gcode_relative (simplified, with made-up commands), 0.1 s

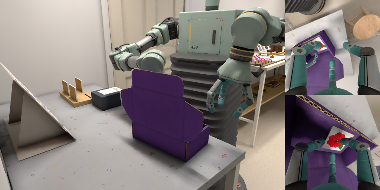R 510 56 52, 10 32 -94, 6 94 33, 48, tips 0 -31 147, 28 16 147, -28 16 147. L 493 239 163, 7 -18 -98, 3 98 -18, 64, tips 0 40 147, 35 -20 147, -35 -20 147. Base. Camera 1099 414 416, -74 -59 -33, -62 79 -3

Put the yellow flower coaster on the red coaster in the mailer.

T1 G91 G1 X-2.2 Y-4.9 Z17.1 A-1.5 B0.0 C0.6 S49.1
T2 G91 G1 X0.0 Y0.0 Z0.0 A0.0 B0.0 C0.0 S63.7
